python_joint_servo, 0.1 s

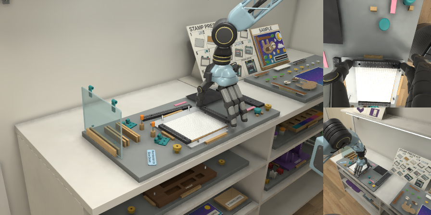R joints 19 47 46 111 -49 45 -141, 653 172 912, 0 -1 -100, -95 -30 0, 135, tips 0 -81 176, 30 100 174, 0 77 178, -30 101 173. Torso joints 539. Base. Camera -283 802 1439, 83 -37 -43, -39 -92 3
arm.servo_j([0.326, 0.818, 0.809, 1.935, -0.864, 0.778, -2.455])
arm.gripper.move(0.135)
arm.move_thumb(0.000, -0.081, 0.176)
arm.move_index(0.030, 0.100, 0.174)
arm.move_middle(0.000, 0.077, 0.178)
arm.move_ring(-0.030, 0.101, 0.173)
torso.move(0.539)
base.move(0.000, 0.000, 0.000)

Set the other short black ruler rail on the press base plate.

arm.servo_j([0.325, 0.823, 0.806, 1.935, -0.871, 0.775, -2.460])
arm.gripper.move(0.120)
arm.move_thumb(0.000, -0.076, 0.178)
arm.move_middle(0.000, 0.069, 0.180)
arm.move_ring(-0.030, 0.101, 0.174)
